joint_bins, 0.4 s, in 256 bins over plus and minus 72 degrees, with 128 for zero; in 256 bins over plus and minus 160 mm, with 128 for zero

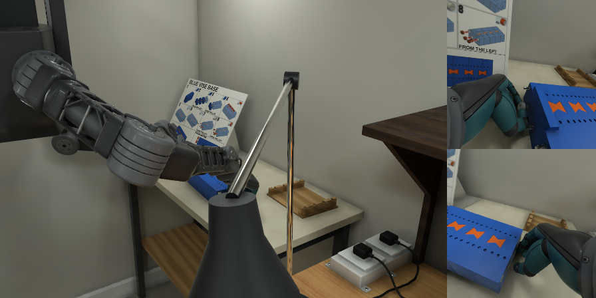R joints 55 67 -83 106 50 -30 60, 529 -244 27, -2 37 -93, 100 5 0, 20, tips 15 29 125, 24 64 126, 6 64 125, -10 40 66. L joints 9 16 -29 101 26 -49 56, 535 17 14, 4 -72 -69, -98 -16 10, 5, tips 18 -33 106, 18 -61 107, 6 -43 68, -10 -41 61. Torso joints 428. Base. Camera -1 -1218 595, 42 84 -34, 90 -44 0

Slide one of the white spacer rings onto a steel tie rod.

128 128 128 128 128 128 128 55 128 128 128 128 128 128 128 128 128 128 128 128 128 127 128 127 127 129 128 7 128 128 128 128 128 128 128 128 128 128 128 128 128 128 128 128
